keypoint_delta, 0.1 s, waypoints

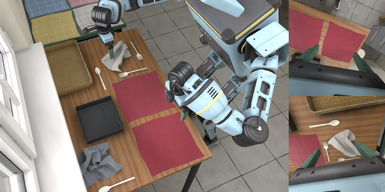R -186 1001 973, 0 100 0, -47 0 88, 110. L 128 949 598, 0 100 0, 47 0 -88, 110. Base. Camera 1148, 0 83 56, 100 0 0

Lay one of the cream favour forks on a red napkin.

R500500501 L500500501500499499500500499 B512526460
